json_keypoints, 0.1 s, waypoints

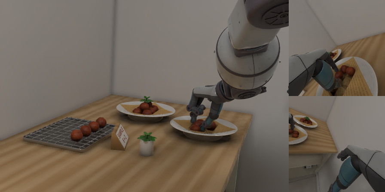R 505 63 141, 0 0 -100, 100 0 0, 119, tips 21 -14 152, 30 130 154, 6 130 155. L 627 431 42, 34 3 -94, -94 -7 -34, 15, tips 21 -32 153, 23 -80 155, 9 -54 86. Base. Camera -319 1208 384, 84 -50 -22, -50 -86 6
{"right": {"points": [504.6, 63.0, 261.3, 435.1, 63.1, 141.3, 574.1, 63.1, 141.3], "thumb": [21.3, -13.6, 151.9], "index": [29.9, 129.6, 153.6], "middle": [5.7, 130.2, 154.5]}, "left": {"points": [586.9, 427.9, 154.6, 611.0, 429.9, 35.7, 643.9, 432.5, 47.6], "thumb": [21.5, -32.0, 153.2], "index": [23.1, -80.4, 155.5], "middle": [8.9, -54.4, 85.6]}, "base": [0.0, 0.0, 0.000]}

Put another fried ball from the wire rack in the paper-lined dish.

{"right": {"points": [504.6, 63.1, 261.3, 435.1, 63.2, 141.3, 574.1, 63.1, 141.3]}, "left": {"points": [586.8, 427.9, 159.5, 608.1, 429.6, 39.7, 646.8, 432.7, 53.7], "thumb": [21.5, -25.9, 153.2], "index": [22.1, -85.4, 154.4], "middle": [8.9, -54.4, 85.5]}, "base": [0.2, -0.3, 0.000]}
